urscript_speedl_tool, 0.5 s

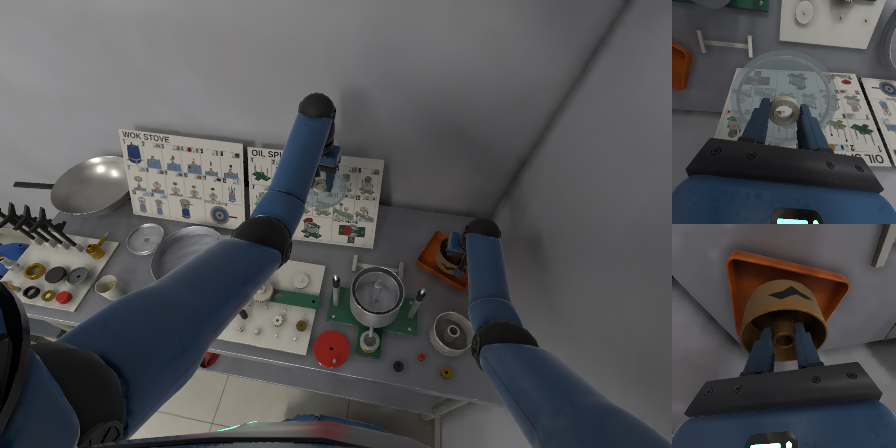R 364 857 512, 8 94 33, -97 0 24, 30. L -40 651 599, 0 100 0, -96 0 27, 39. Base. Camera 951, 0 81 58, 100 0 0

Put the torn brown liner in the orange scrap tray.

speedl(in_tool([0.000, 0.000, 0.000, 0.00, 0.00, 0.00]), a=5) # right
rq_move(254) # right
speedl(in_tool([0.000, 0.000, 0.000, 0.00, 0.00, 0.00]), a=5) # left
rq_move(254) # left
set_base([0.019, 0.000, -0.002])
